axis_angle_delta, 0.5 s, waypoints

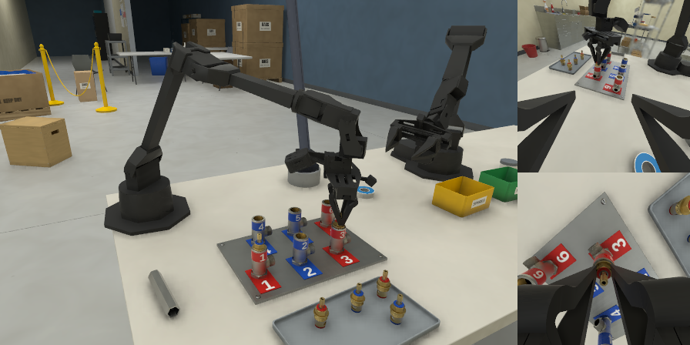R 373 -104 86, 0 0 -100, 89 -45 0, 16. L 251 132 160, 34 -86 -37, -92 -39 6, 66. Camera 918 -468 440, -88 30 -37, 33 95 0

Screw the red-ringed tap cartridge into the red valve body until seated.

right position: 0.0 0.0 0.0; rotation: -0.08 -0.03 -1.00 0.4; gripper: 3.1
left position: 0.0 0.0 0.0; rotation: -0.65 0.76 0.04 0.1
